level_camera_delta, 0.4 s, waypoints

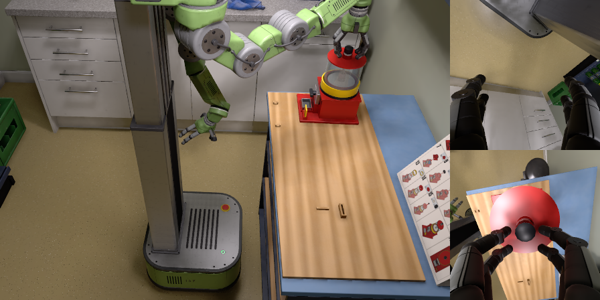R 450 797 1319, 2 100 2, 99 -2 -17, 44, tips 18 -30 146, 18 30 146, -18 30 146, -18 -30 146. L -116 1328 1447, -43 87 26, -82 -25 -51, 126, tips 18 74 147, 18 -74 147, -18 -74 147, -18 74 147. Base. Camera 1939, 1 70 71, 100 -1 0

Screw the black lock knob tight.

R500500500500500500484t500511500i500489500m500489500r500511500 L500500500500500500500 B500500500
